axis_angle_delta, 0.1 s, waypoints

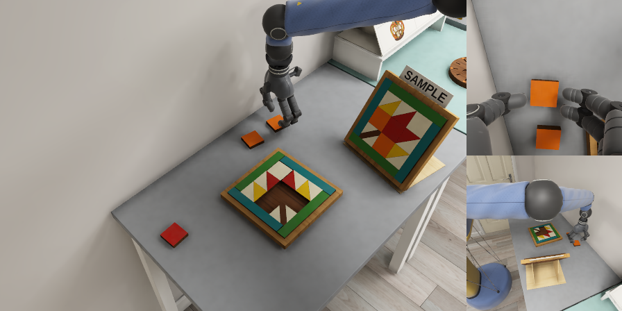R 925 -337 40, 0 -1 -100, -98 21 0, 54, tips 0 -39 163, 15 38 164, -15 37 164. Base. Camera 203 460 1045, 52 -43 -74, -68 -73 -6

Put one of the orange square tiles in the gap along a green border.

position: 0.0 0.0 -1.5; rotation: 0.20 -0.48 0.86 0.3; gripper: 5.3; thumb: 0.0 0.0 0.0; index: 0.0 0.0 0.0; middle: 0.0 0.0 0.0
base: 0.0 0.0 0.0
